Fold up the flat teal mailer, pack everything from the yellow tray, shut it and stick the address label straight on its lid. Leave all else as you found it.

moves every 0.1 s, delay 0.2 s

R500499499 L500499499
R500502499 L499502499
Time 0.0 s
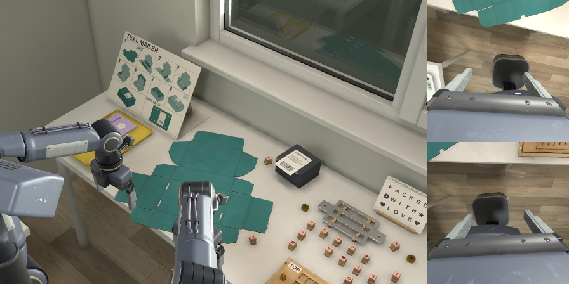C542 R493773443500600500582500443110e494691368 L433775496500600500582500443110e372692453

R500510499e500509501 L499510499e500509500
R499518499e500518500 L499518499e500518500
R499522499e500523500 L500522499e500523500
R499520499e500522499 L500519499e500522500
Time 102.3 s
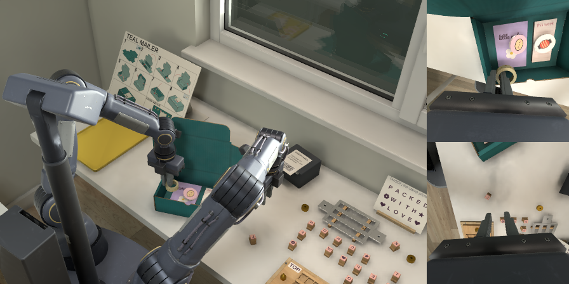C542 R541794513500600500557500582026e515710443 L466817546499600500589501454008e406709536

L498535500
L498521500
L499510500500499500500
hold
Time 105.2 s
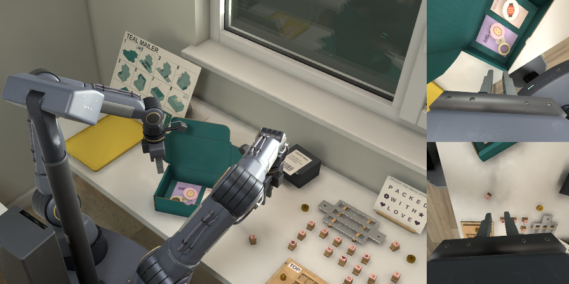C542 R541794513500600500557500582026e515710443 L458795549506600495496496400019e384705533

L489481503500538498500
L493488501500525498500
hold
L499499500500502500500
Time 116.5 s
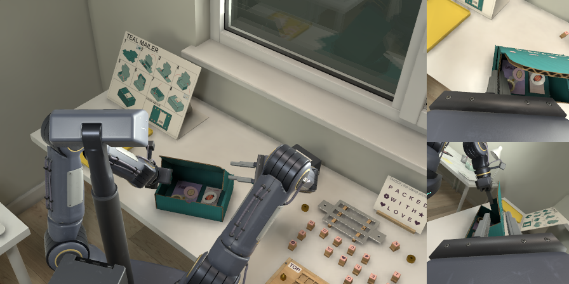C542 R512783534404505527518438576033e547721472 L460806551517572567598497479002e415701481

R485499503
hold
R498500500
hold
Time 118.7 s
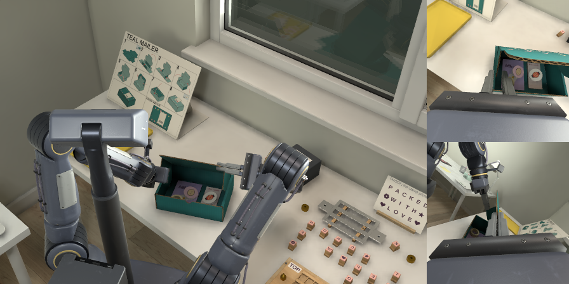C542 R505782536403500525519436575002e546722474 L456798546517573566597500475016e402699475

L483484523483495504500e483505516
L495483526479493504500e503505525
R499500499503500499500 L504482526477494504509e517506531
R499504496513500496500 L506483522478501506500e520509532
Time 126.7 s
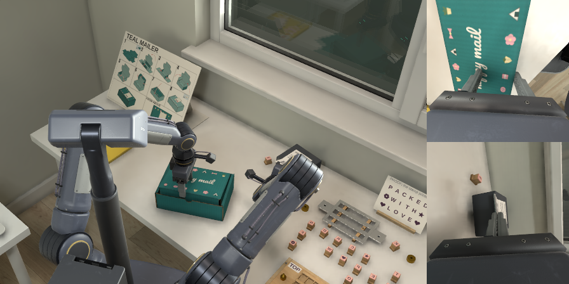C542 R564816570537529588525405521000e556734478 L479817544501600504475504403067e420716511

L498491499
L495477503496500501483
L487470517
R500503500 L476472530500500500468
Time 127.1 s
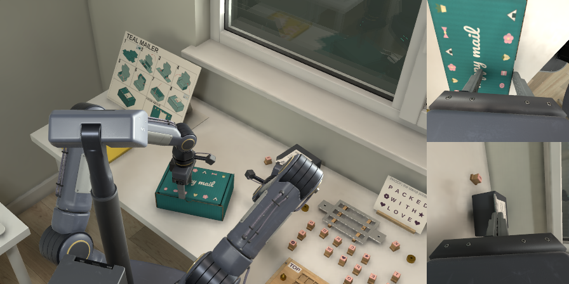C542 R564816570537529588524405521000e556734478 L478812545500600500475500403064e419716511

R500496501 L468477541
R501486502 L466481543500500500460
R501474502 L471485536
R499467501 L480490524
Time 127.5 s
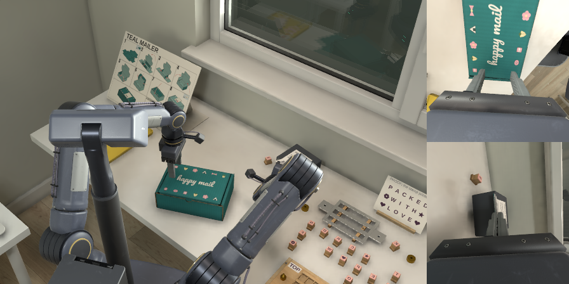C542 R565814571536531588526406522000e555731476 L467803560500600500475500403040e411716513

R490465498 L491495510
R481463497 L496498504
R478471496
R482481497
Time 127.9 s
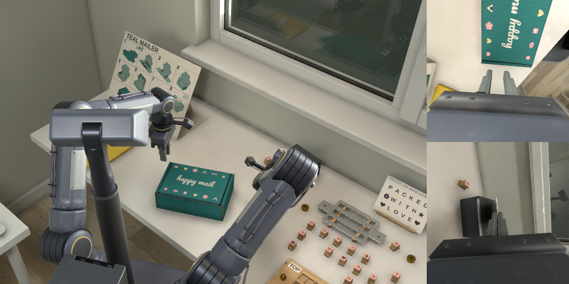C542 R560798571536531588526406522000e549721470 L461801567500600500475500403024e408717514

R490491498 L500500499
hold
hold
hold
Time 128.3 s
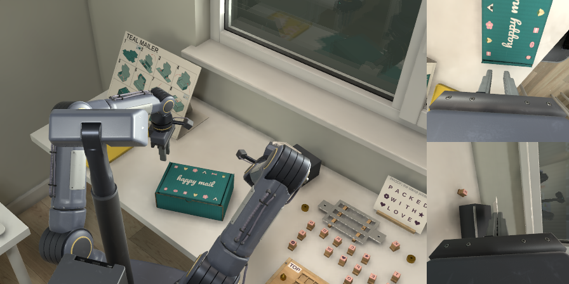C542 R556795570536531588526406522000e545717468 L461801567500600500475500403024e408717514

hold
hold
hold
hold
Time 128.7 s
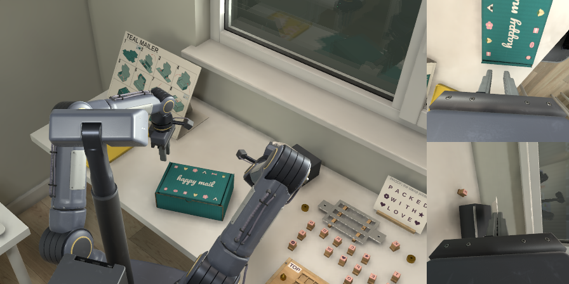C542 R556795570536531588526406522000e545717468 L461801567500600500475500403024e409717514

R485499493500496500500
R468499486500491500500e502497491
R451499479500486500500e501495487
R440499474500483500500e498493487
R434499472500482500500e496493489
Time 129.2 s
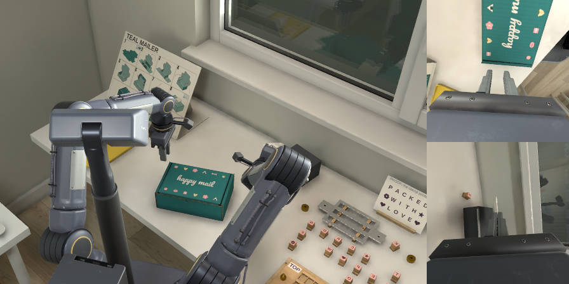C542 R545795565526531592523406525000e545716464 L461801567500600500475500403024e408717514

R432498471500481500500
R434498471500481500500
R433500471500482500500 L502500498
R436503474500483500500 L513501495
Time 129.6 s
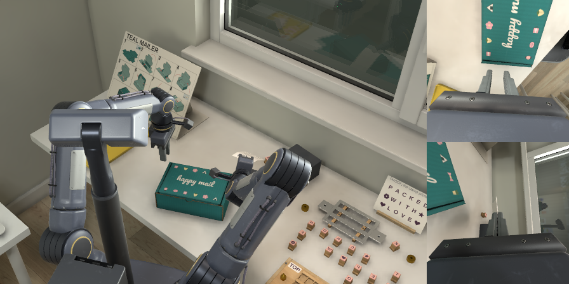C542 R517794553500531595515406531000e543712460 L461801567500600500475500403024e409717514

R442508478500485500500 L527504492501501500497
R457518489500491500500e500517536 L541506488
R471527499e502527549 L549507485501500499500
R484528500e502527543 L554507484
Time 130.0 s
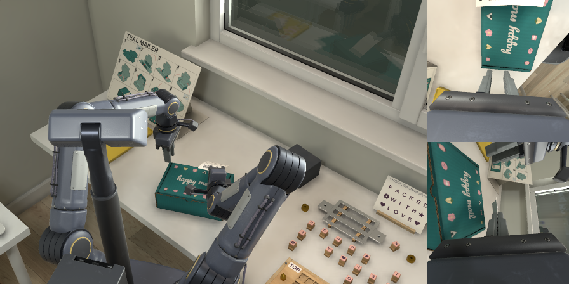C542 R495797544483531593509406533000e541715468 L469802565500600501474501403024e415719515

R493522496e502522529 L551509485501500499500
R497519492e503520523 L543515486
R498518492e503520521 L531522490501500500500
R498517494e502519519 L516524495
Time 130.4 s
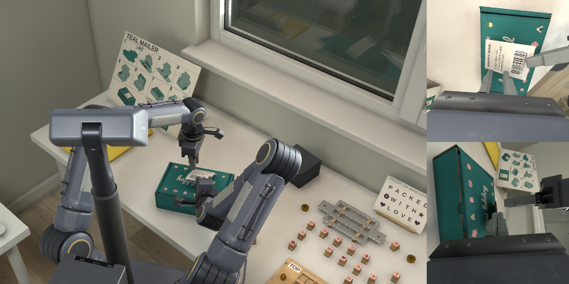C542 R489809543481531593509406533000e542725482 L493807558501600502474502403021e430724516

R498515495e501517516 L505522498501500499500
R499508497 L499516500
R499502498 L499513499
R499500499500500500500 L499508499
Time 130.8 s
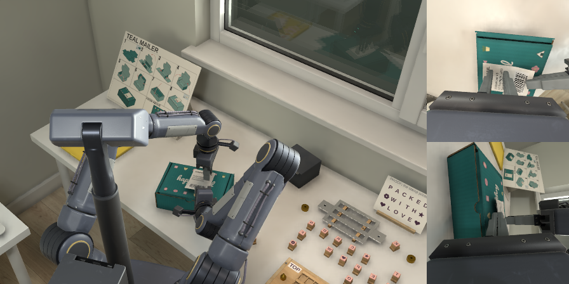C542 R489815542481531593509406533000e542731489 L497816557501600503474503403021e434728518

R499498499501500500510 L499506500
R499496499501499500509 L499505500
hold
L499505500
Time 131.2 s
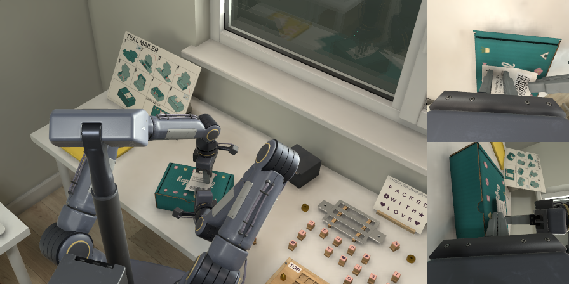C542 R489815541481532593509406534000e543732489 L497818557501600502474503403021e435729518

R499498499
hold
R499499498500500500506
R499497499
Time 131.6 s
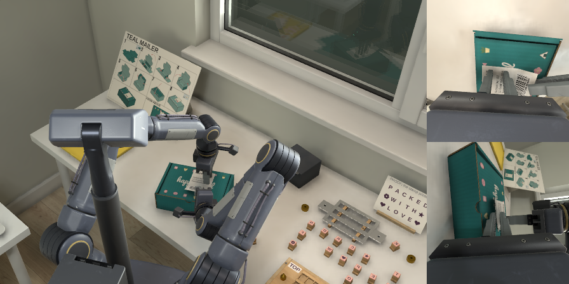C542 R489815542481531593509406533008e543731488 L497818557501600503474503403021e435729518

R499495498
R497494490
R497493483 L499502500
R506493484500498500500 L497496500
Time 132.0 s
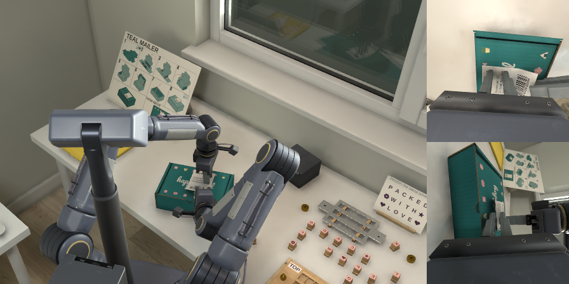C542 R488813541481531593509406533014e542730487 L497818557501600503474503403021e435729518

R518492491501497501500 L494490501
R534490496501495502500 L485488504
R544488499501493503503 L477493505
R551487499501492503500 L479502504
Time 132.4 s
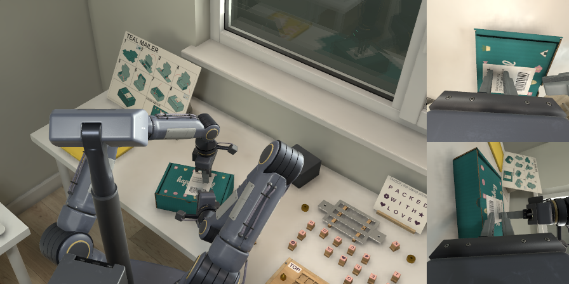C542 R495810536476530593509406533014e548725476 L495815558501600503474503403021e432727518

R552487499501491502505 L488508502
R552487499501491502500 L495510501
R549489499500492502500 L498508500
R536491499500494502500 L499505500
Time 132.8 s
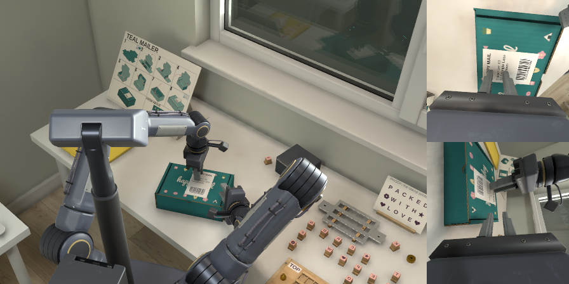C542 R518804536465527589509406532019e555718452 L489818559501600503474503403021e428726519

R524494499500495501500 L499502499
R511496499 L498496497
L497490491
L493489476
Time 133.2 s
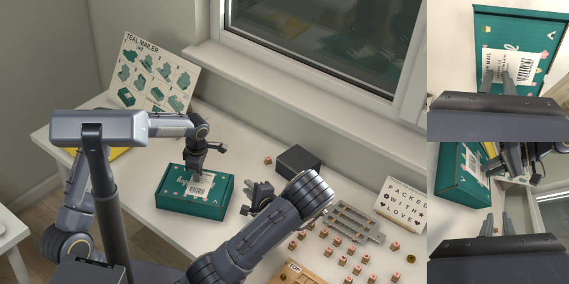C542 R530802536458527587508406533019e555717447 L489818559501600503474503403021e428726518

L489495462
L490503468
L494508482
L497510493
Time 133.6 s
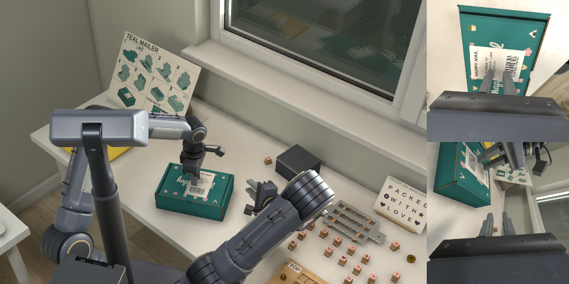C542 R530802535458527587508406533019e555717447 L486816547501600503474503403021e424719513

L499509498
L499505499
L499503499
L501496499
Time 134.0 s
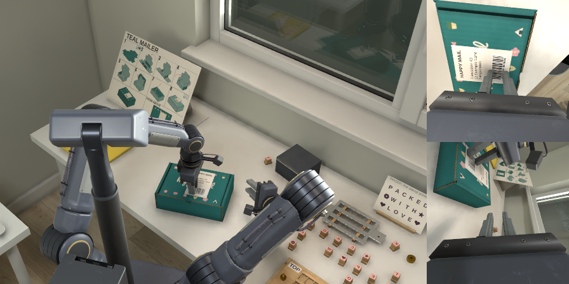C542 R530802535458527587508406533019e555717447 L485819546501600503474503403021e425719513

L504490498
L514489495
L523494493
L519502494
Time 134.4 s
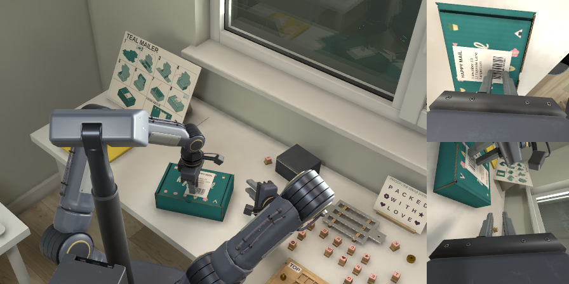C542 R530802536458527587509406533019e555717447 L487816545501600503474503403021e426719512

L510508497
L503509499
L500508499
L499505499
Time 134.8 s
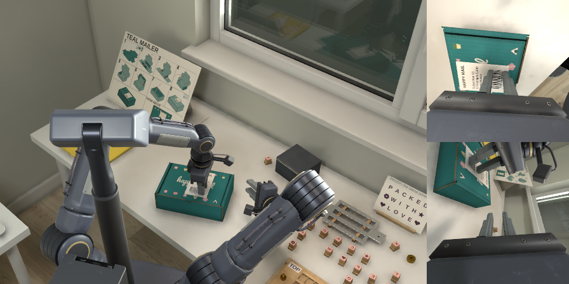C542 R530802536458527587509406533019e555717447 L494818543501600503474503403021e431722513

L499502499
L498492499
L496479500500500500509
L489464504500500500500
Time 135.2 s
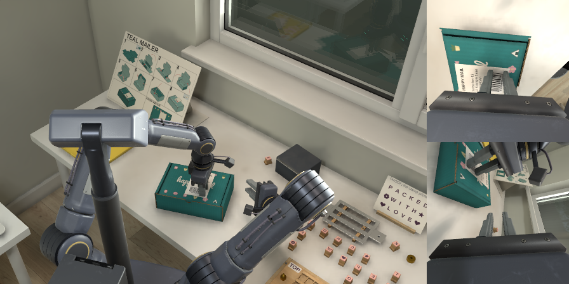C542 R530802536458527587509406533019e555717447 L494819543501600503474503403021e431721512

L479459509499500500526
L468461514
L461463517499500500523
L459465517498500501500
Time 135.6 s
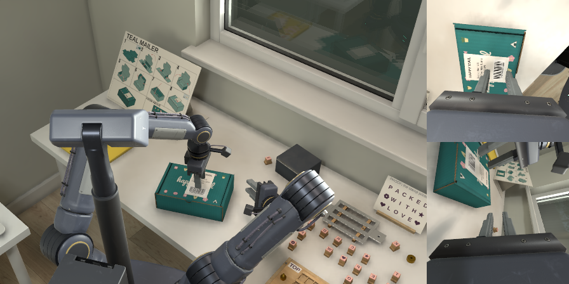C542 R530802536458527587509406533019e555717447 L486802547501600502474502403047e421715509

L460467517498500501509
L469475513
L479483509
L490491504
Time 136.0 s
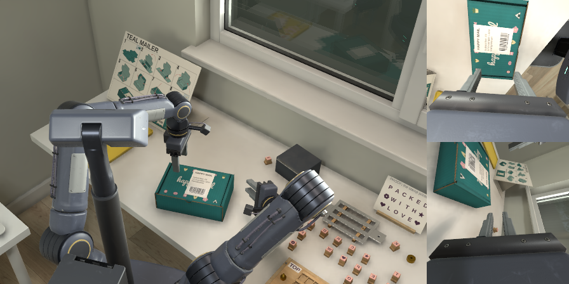C542 R530802536458527587509406533019e555717447 L471790553500600500474500403070e410712507

L496497501
hold
hold
hold
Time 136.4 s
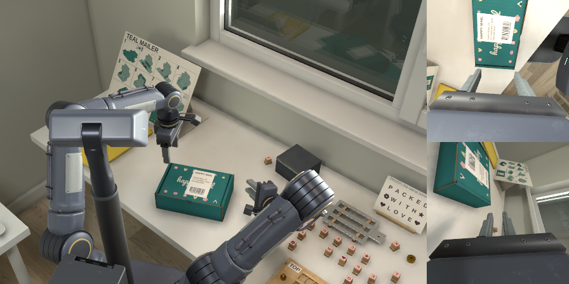C542 R530802536458527587509406533019e555717447 L468787555500600500474500403070e408711506

hold
hold
hold
hold
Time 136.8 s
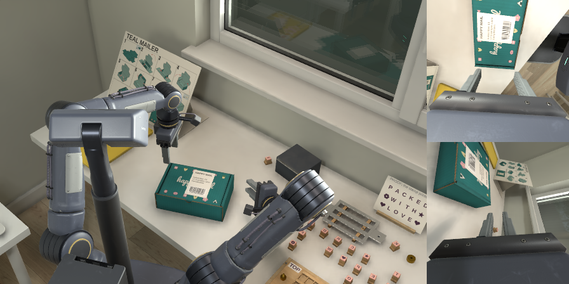C542 R530802536458527587509406533019e555717447 L468787555500600500474500403070e408711506

hold
hold
hold
hold
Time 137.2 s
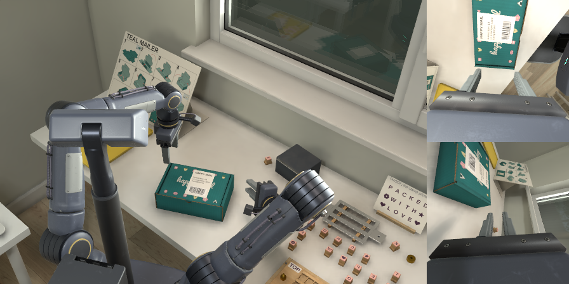C542 R530802536458527587509406533019e555717447 L468787555500600500474500403070e408711506

done
